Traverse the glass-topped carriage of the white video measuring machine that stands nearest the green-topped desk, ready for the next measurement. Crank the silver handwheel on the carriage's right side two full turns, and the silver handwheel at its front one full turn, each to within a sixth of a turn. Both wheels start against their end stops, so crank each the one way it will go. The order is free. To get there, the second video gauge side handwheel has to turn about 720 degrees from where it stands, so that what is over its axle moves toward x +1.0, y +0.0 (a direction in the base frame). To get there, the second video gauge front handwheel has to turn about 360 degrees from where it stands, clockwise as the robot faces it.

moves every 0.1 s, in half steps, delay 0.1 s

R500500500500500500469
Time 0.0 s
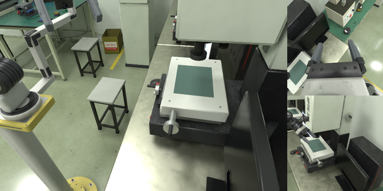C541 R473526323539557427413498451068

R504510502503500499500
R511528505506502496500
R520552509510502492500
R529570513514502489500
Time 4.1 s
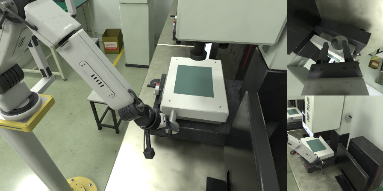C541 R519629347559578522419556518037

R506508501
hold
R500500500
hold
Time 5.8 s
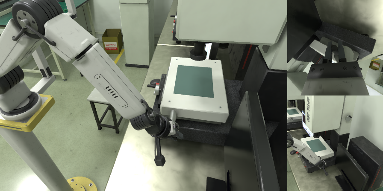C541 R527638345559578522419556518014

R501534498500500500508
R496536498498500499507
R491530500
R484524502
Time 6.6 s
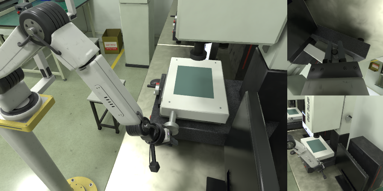C541 R522645346559578522419556518014

R474474504
R479468504
R486466502
R491466500
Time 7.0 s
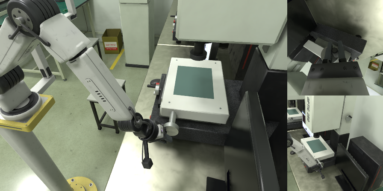C541 R517640346559578521419556518014

R496466498
R503464499
R509470495
R516476494
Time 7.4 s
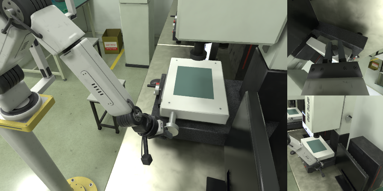C541 R517634346559578521419556518014

R523484493
R528494491
R532506488
R529518489
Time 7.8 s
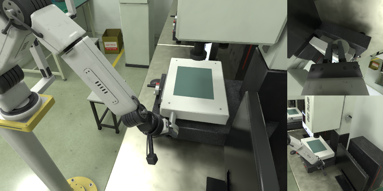C541 R521632344559578522419556518014

R526528492500500500500
R521534492
R511536494
R506536496
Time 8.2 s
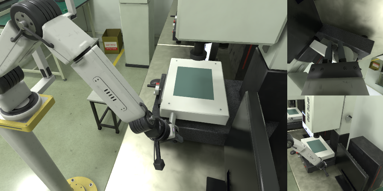C541 R526637343559578522419556518014

R502534496
R496536498
R491528500
R484526502
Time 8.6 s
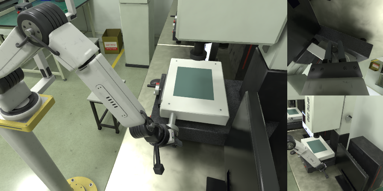C541 R525643342559578522419556518014

R477516503
R470508504
R467492505
R470484504
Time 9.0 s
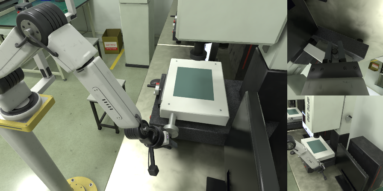C541 R521645343559578522419556518014

R474476504
R479468502
R487466501
R492466499
